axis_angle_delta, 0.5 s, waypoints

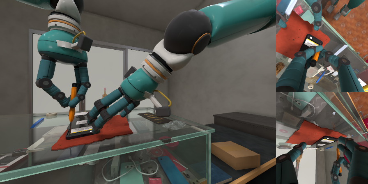R 439 -64 47, 56 46 -69, -64 77 0, 85, tips 0 -51 145, 12 51 147, -12 51 147. L 452 36 93, 2 -1 -100, -59 81 -2, 0, tips 0 4 144, 12 -6 147, -12 -4 145. Base. Head -22 0. Camera 191 -34 113, 92 -38 0, -38 -92 0

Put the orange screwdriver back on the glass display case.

right position: 0.0 0.0 0.0; rotation: -0.31 -0.07 0.95 0.7; gripper: 8.5; thumb: 0.0 -0.1 0.0; index: 0.0 0.0 0.0; middle: 0.0 0.0 0.0
left position: 0.0 -0.6 0.5; rotation: 0.01 0.03 1.00 44.3; thumb: 0.0 -0.2 0.0; index: 0.0 0.3 -0.1; middle: 0.0 0.0 0.0
base: 0.0 0.0 0.0
